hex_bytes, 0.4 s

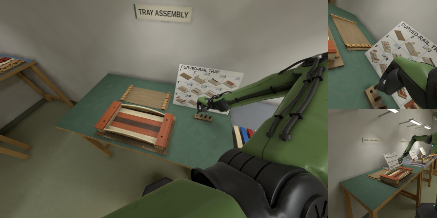R 238 579 456, -2 100 6, -25 -6 97, 0, tips 15 36 124, 16 56 125, 7 44 66, -10 38 58. Base. Head -23 52. Camera 671, 0 78 62, 100 0 0

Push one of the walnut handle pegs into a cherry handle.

80181F6077F07FE7FCFFF800800800800800800800800800800800800800800800800800
